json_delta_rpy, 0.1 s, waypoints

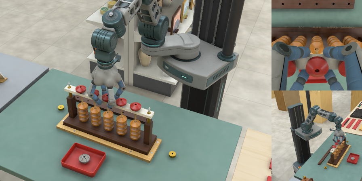R 606 44 187, 0 1 -100, 43 90 1, 43, tips 0 -31 156, 31 0 157, 0 31 157, -31 0 157. Base. Camera 1262 828 1044, -56 -54 -62, -70 71 1

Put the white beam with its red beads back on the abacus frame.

{"arm": {"position": {"x": -0.1, "y": 0.1, "z": -29.0}, "rotation": {"roll": -0.3, "pitch": 0.2, "yaw": 0.0}, "grip": 0.18, "thumb": {"thumb_x": 0.0, "thumb_y": 7.9, "thumb_z": -2.9}, "index": {"index_x": -14.8, "index_y": 0.0, "index_z": -6.3}, "middle": {"middle_x": 0.0, "middle_y": -14.8, "middle_z": -5.9}, "ring": {"ring_x": 14.5, "ring_y": 0.0, "ring_z": -6.1}}, "base": {"forward": 0.5, "left": 0.0, "turn_left": 0.0}}
